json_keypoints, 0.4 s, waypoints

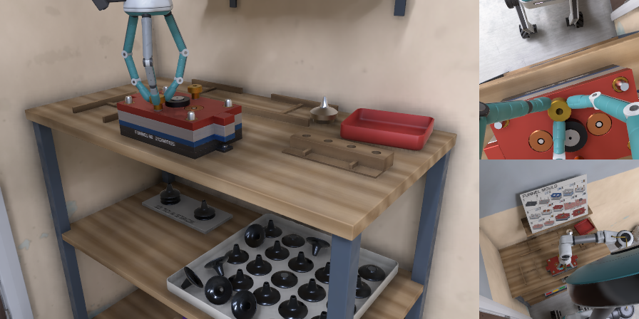R 446 7 92, 0 0 -100, 65 76 0, 22, tips 0 -17 198, 16 8 199, -15 9 198. Base. Camera 12 -693 311, 62 68 -39, 74 -68 -2
{"arm": {"points": [446.2, 7.1, 211.7, 432.4, -8.7, 91.7, 459.5, 23.0, 91.7], "thumb": [0.0, -16.9, 198.0], "index": [15.7, 8.1, 198.5], "middle": [-14.7, 8.6, 198.4]}, "base": [0.0, 0.0, 0.000]}

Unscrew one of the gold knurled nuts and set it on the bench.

{"arm": {"points": [446.3, 7.2, 211.6, 434.7, -1.1, 91.6, 457.2, 16.0, 91.6], "thumb": [0.0, -15.0, 197.6], "index": [12.8, 6.6, 197.5], "middle": [-12.2, 7.1, 197.4]}, "base": [-0.1, 0.2, 0.000]}
